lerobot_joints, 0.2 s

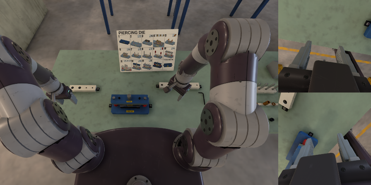R joints 2 10 38 111 2 21 43, 358 -198 1072, 0 1 -100, -73 -68 -1, 60. L joints 35 11 48 96 0 26 -35, 330 380 1054, -1 -1 -100, 0 -100 1, 63. Torso joints 875. Base. Head -1 61. Camera 8 1 1733, 48 -1 -88, -1 -100 0
{"right_j1.pos": 2.4, "right_j2.pos": 9.5, "right_j3.pos": 38.0, "right_j4.pos": 111.5, "right_j5.pos": 1.8, "right_j6.pos": 20.7, "right_j7.pos": 42.9, "right_grip.pos": 64, "left_j1.pos": 35.3, "left_j2.pos": 10.8, "left_j3.pos": 47.8, "left_j4.pos": 95.9, "left_j5.pos": 0.1, "left_j6.pos": 26.0, "left_j7.pos": -35.2, "left_grip.pos": 67, "t1.pos": 875.0, "forward.pos": 0.0, "left.pos": 0.0, "turn_left.pos": 0.0, "pan.pos": -0.7, "tilt.pos": 61.1}

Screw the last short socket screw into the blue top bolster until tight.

{"right_j1.pos": 12.9, "right_j2.pos": 9.6, "right_j3.pos": 37.7, "right_j4.pos": 111.7, "right_j5.pos": -1.0, "right_j6.pos": 20.7, "right_j7.pos": 20.3, "right_grip.pos": 64, "left_j1.pos": 35.2, "left_j2.pos": 10.8, "left_j3.pos": 47.8, "left_j4.pos": 95.9, "left_j5.pos": -0.1, "left_j6.pos": 26.0, "left_j7.pos": -35.0, "left_grip.pos": 67, "t1.pos": 875.0, "forward.pos": 0.0, "left.pos": -0.2, "turn_left.pos": 0.0, "pan.pos": -0.8, "tilt.pos": 61.1}
